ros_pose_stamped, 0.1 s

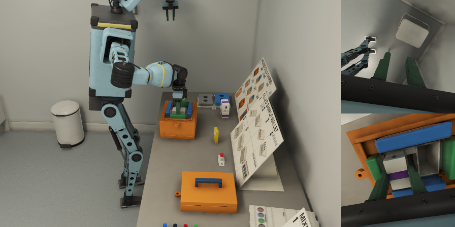R 276 -465 137, 0 -1 -100, 31 95 0, 38. L 413 443 356, 1 0 -100, 100 -6 1, 32. Base. Camera -41 -1970 1036, 15 84 -51, 98 -19 -2
right_pose: {position: {x: 0.2759, y: -0.4646, z: 0.1368}, orientation: {x: 0.157, y: 0.988, z: -0.003, w: 0.002}}
right_gripper: {position: 0.0384}
left_pose: {position: {x: 0.4127, y: 0.4432, z: 0.3559}, orientation: {x: 0.729, y: 0.684, z: 0.003, w: 0.002}}
left_gripper: {position: 0.0315}
base: {forward: 0.0000, left: 0.0000, turn_left: 0.000}

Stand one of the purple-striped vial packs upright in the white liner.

right_pose: {position: {x: 0.2754, y: -0.4637, z: 0.1188}, orientation: {x: 0.157, y: 0.988, z: -0.003, w: 0.003}}
right_gripper: {position: 0.0361}
left_pose: {position: {x: 0.4127, y: 0.4433, z: 0.3559}, orientation: {x: 0.729, y: 0.684, z: 0.003, w: 0.002}}
base: {forward: -0.0001, left: -0.0001, turn_left: 0.000}
